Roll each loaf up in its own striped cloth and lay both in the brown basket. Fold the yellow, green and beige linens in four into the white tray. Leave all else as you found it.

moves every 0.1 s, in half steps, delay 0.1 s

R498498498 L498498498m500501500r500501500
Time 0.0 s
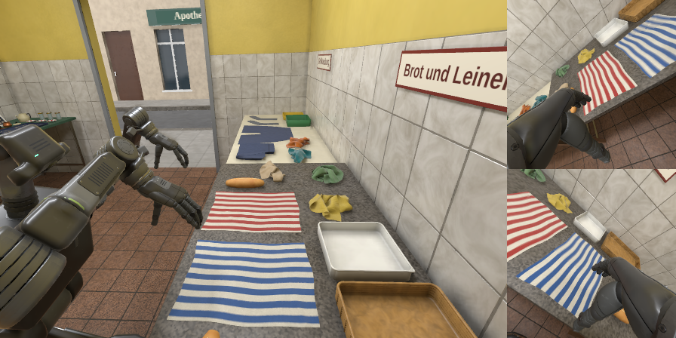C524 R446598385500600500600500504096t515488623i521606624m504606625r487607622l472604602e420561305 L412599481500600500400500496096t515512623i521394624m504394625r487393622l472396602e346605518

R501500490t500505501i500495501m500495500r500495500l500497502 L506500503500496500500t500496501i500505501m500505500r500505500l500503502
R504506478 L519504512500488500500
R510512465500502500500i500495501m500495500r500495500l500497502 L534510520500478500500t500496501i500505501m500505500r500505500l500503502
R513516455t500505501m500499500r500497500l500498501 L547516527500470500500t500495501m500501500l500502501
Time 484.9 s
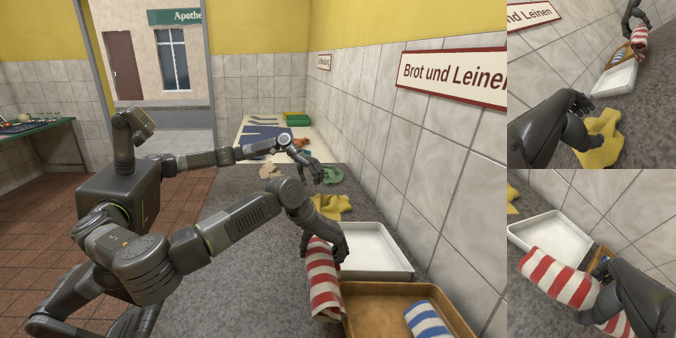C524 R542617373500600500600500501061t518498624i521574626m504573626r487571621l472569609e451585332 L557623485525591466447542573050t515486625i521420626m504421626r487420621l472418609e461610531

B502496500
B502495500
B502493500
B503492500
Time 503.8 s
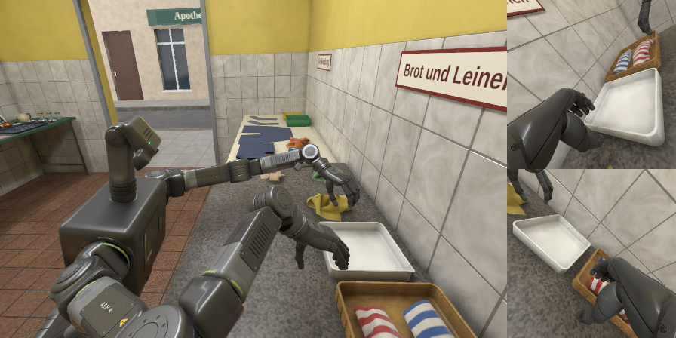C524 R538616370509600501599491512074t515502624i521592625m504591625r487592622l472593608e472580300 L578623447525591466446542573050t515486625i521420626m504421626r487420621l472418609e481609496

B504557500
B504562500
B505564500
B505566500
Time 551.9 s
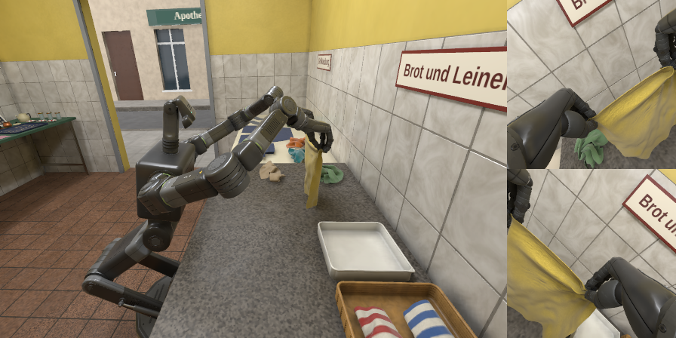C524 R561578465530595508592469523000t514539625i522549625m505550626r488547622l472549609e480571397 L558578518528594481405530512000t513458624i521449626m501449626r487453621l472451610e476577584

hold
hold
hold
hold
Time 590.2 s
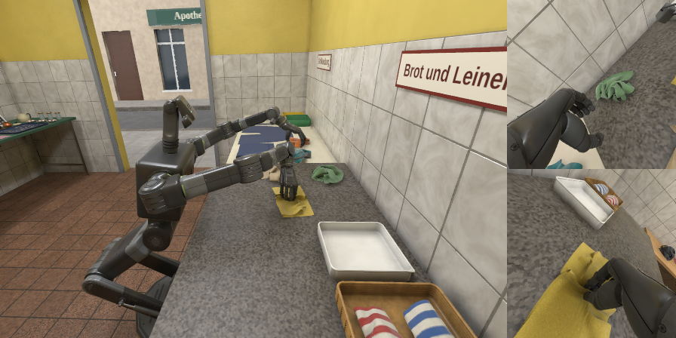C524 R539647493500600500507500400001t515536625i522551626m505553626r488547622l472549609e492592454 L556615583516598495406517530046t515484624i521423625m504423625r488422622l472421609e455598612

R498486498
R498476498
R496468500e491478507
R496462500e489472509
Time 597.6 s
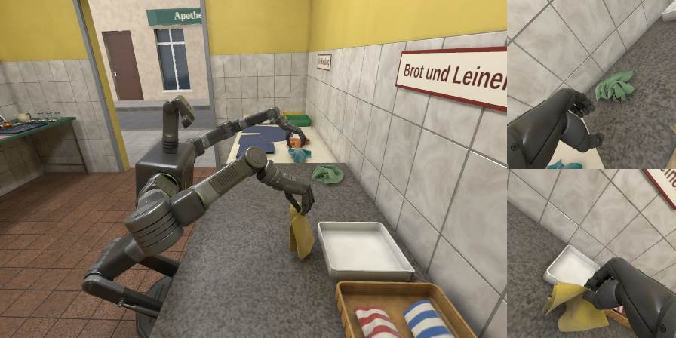C524 R535608413526597498596474493000t517537625i522552626m505552626r488547622l472549609e444582358 L556615583516599495406517530046t515484624i521423625m504423625r488422622l472421609e455598612

R521508494
R533514494
R539516492500500502500
R541520490500498504500e523494513
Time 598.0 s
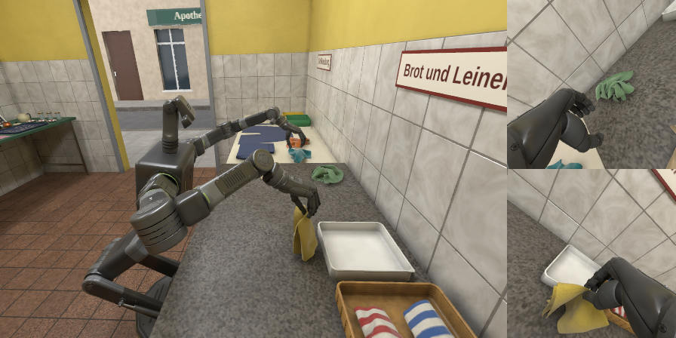C524 R541611412524597498597476494000t517537625i522552626m505552626r488547622l472549609e448582360 L556615583516599495406517530046t515484624i521423625m504423625r488422622l472421609e455598612

R543520493e525492515
R543520493502498502500e527496515
R541522494e529500515
R539526494500500504500e529502515
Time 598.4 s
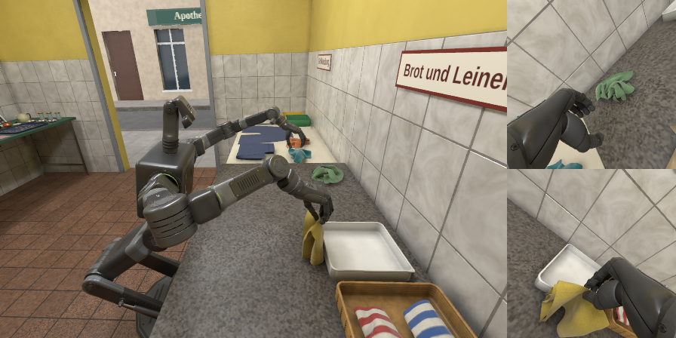C524 R551616410522598500598478495000t517537625i522552626m505552626r488547622l472549609e453581363 L556615583516598495406517530046t515484624i521423625m504423625r488422622l472421609e455598612

R539526496500498504500e532498520
R541526496
R539526496500500502500
R539526496500500504500
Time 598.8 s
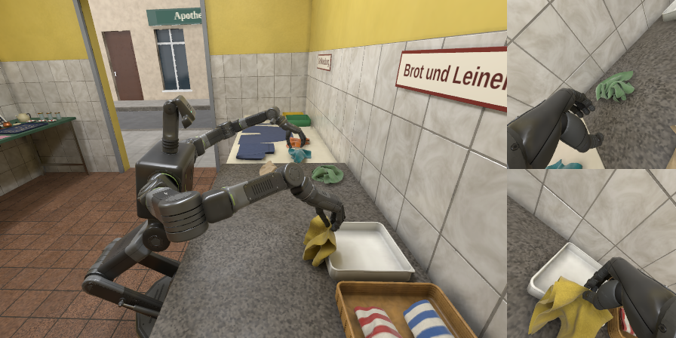C524 R560622410519598499598481496000t517537625i522552626m505552626r488547622l472549609e460581367 L556615583516599495406517530046t515484624i521423625m504423625r488422622l472421609e455598612

R540522498500498504500
R542520499
R544518499
R545518497
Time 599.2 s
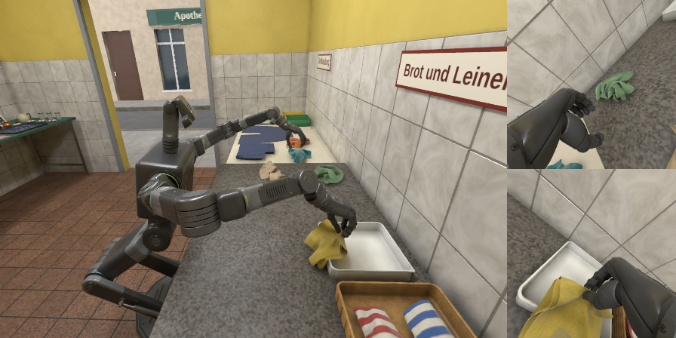C524 R569627409517599499599483497000t517537625i522552626m505552625r488547622l472549609e467582372 L556615583516599495406517530046t515484624i521423625m504423625r488422622l472421609e455598612

R543516497
R540512498
R536510498
R528508499
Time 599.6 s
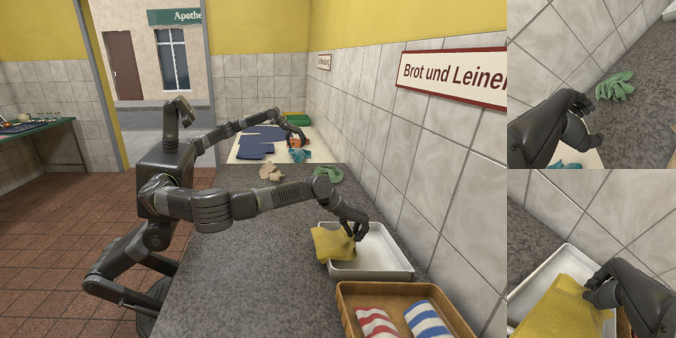C524 R578631409516599499599483497000t517537625i522552626m505552625r488547622l472549609e474585378 L556615583516599495406517530046t515484624i521423625m504423625r488422622l472421609e455598612

R518504498
R508500499
hold
hold
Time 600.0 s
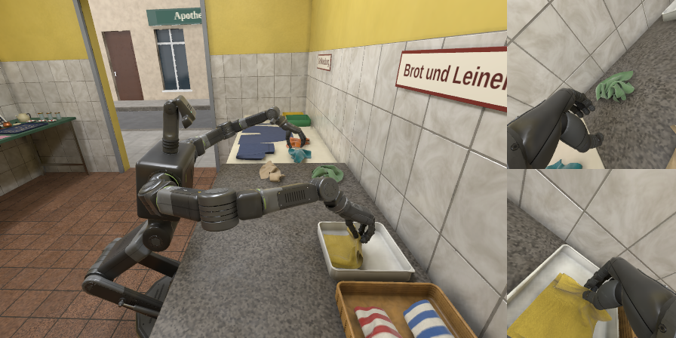C524 R581632409517599499599483497000t517537625i522552626m505552625r488547622l472549609e476585380 L556615583516599495406517530046t515484624i521423625m504423625r488422622l472421609e454598612

hold
R504502498
R512506499
R518512500
R522516500
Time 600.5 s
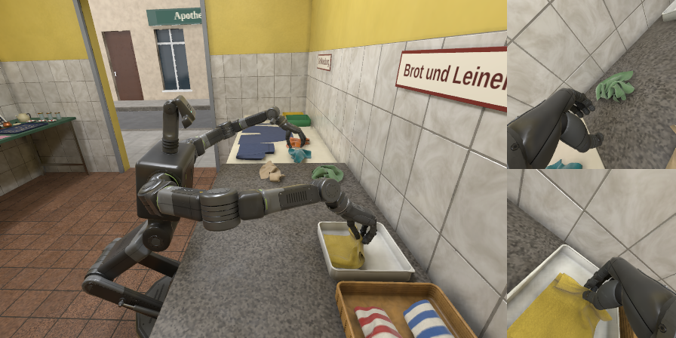C524 R584633409517599499599483497000t517537625i522552626m505552625r488547622l472549609e477587382 L556615583516599495406517530046t515484624i521423625m504423625r488422622l472421609e455598612

R524518499500500498500
R524518501
R524518499
R522520500
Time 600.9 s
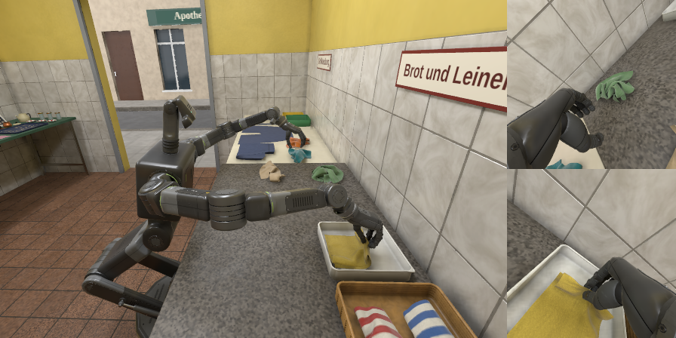C524 R590638409517598499598483497000t517537625i522552626m505552625r488547622l472549609e482590386 L556615583516599495406517530046t515484624i521423625m504423625r488422622l472421609e455598612

R522522498
R520520498
R516516498
R510510501
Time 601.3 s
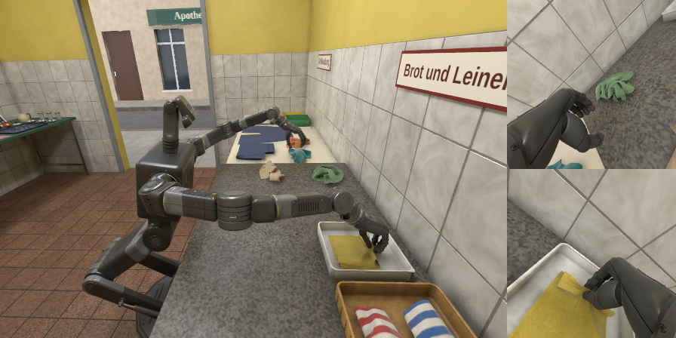C524 R594642409517598499598483497000t517537625i522552626m505552625r488547622l472549609e485594391 L556616583516599495406517530046t515484624i521423625m504423625r488422622l472421609e454598612

hold
hold
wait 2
Rt502534483i497481491m500492495r499502500l500501500
Rt500517492i499495497m500501498r499510501l499507501
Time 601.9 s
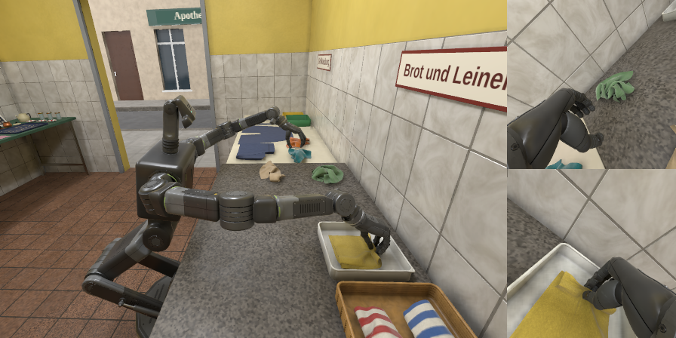C524 R595643409518598499598482497000t517537625i522552626m505552625r488547622l472549609e486594392 L556615583516599495406517530046t515484624i521423625m504423625r488422622l472421609e455598612

Rt498496498i499510499m499512499r500515500l499518501
Rt498488500i499515499m500515500r500515500l500517500
Rt498485501i499516499m500514501r501509499
Rt499489501i499510500m500507501r500508499l501507499
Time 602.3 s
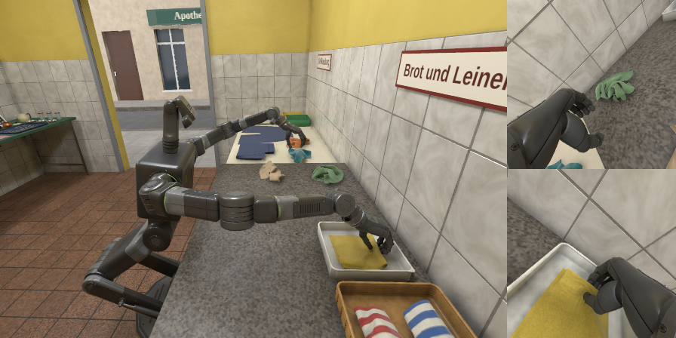C524 R595643409517598499598483497023t515528624i521566625m504567625r487564622l472567610e486594392 L556616583516599495406517530046t515484624i521423625m504423625r488422622l472421609e455598612

Rt500496500i500503500m500501500
Ri500499500
Rt500501500
Rt500501500
hold
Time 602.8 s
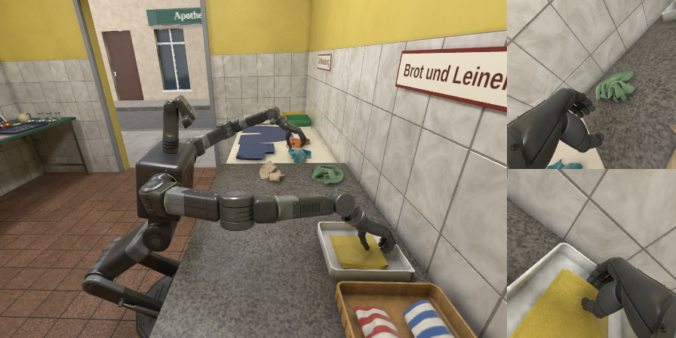C524 R595643409518598499598482497028t515525624i521568625m504568625r487569621l472571609e486594392 L556615583516599495406517530046t515484624i521423625m504423625r488422622l472421609e454598612

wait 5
R510496497
R522490498500500496500
R522474500501500492500
R514456500501500488500
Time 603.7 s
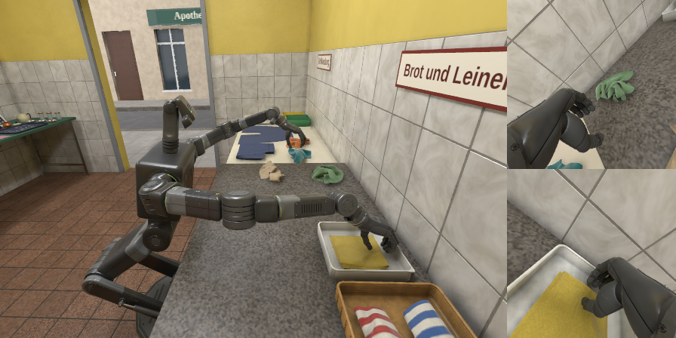C524 R598642409519598500598481497028t515525624i521568625m504568625r487569621l472571609e488595395 L556615583516599495406517530046t515484624i521423625m504423625r488422622l472421609e454598612

R502442500501502488500
R490440501499502490500
R483442506499500490500e482464482
R479444510501500492500
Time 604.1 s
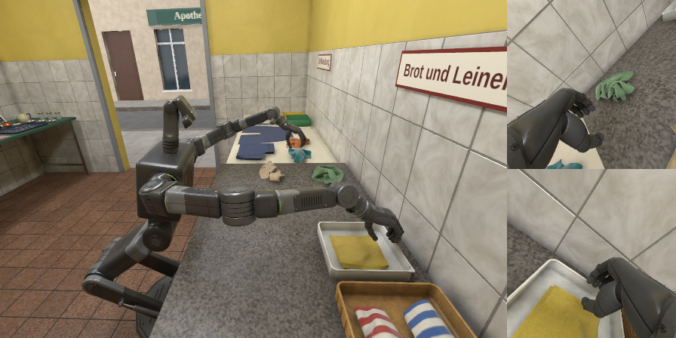C524 R599631409527596499596473496028t515525624i521568625m504568625r487569621l472571609e485589392 L556615583516598495406517530046t515484624i521423625m504423625r488422622l472421609e454598612

R477446512505498494500
R474448515508496497500
R470452517512496497500
R466454518514496500500
